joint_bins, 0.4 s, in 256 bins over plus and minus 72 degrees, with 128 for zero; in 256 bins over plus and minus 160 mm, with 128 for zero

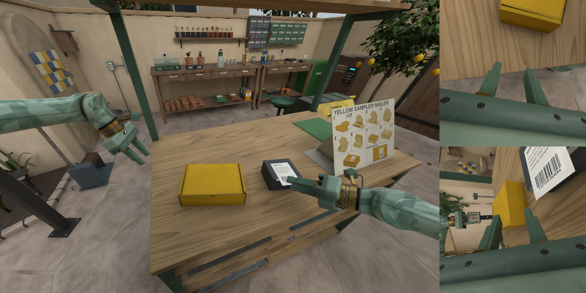R joints 38 81 -51 124 110 -12 31, 480 -237 131, 61 70 -38, 6 -52 -85, 38. L joints 121 46 -125 77 -68 78 83, 576 279 161, 2 -42 -91, -100 -1 -2, 38. Torso joints 285. Base. Head 0 37. Camera 175 0 514, 80 0 -60, 0 -100 0

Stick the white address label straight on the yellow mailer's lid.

63 116 190 123 199 123 68 88 128 128 128 128 128 128 128 88 128 128 128 128 128 128
